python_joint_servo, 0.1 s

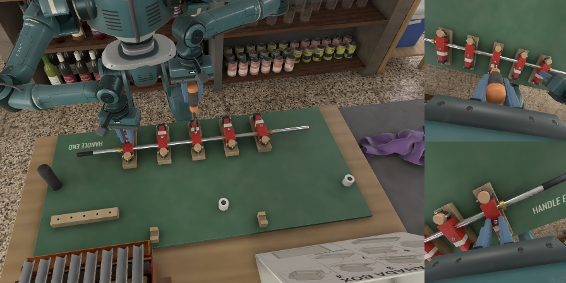R joints 66 34 -74 110 -108 98 93, 405 -106 891, 0 0 -100, -35 -94 0, 16. L joints 103 33 -91 102 -78 94 62, 438 109 1044, 0 0 -100, -13 -99 0, 29. Torso joints 392. Base. Camera 1068 -27 1655, -59 18 -79, 29 96 0
right.servo_j([1.144, 0.586, -1.292, 1.919, -1.888, 1.718, 1.620])
right.gripper.move(0.016)
left.servo_j([1.802, 0.576, -1.591, 1.781, -1.362, 1.634, 1.075])
left.gripper.move(0.029)
torso.move(0.392)
base.move(0.000, 0.000, 0.000)

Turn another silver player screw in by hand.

right.servo_j([1.184, 0.596, -1.340, 1.923, -1.863, 1.686, 1.093])
left.servo_j([1.822, 0.578, -1.616, 1.781, -1.348, 1.619, 1.610])
left.gripper.move(0.000)
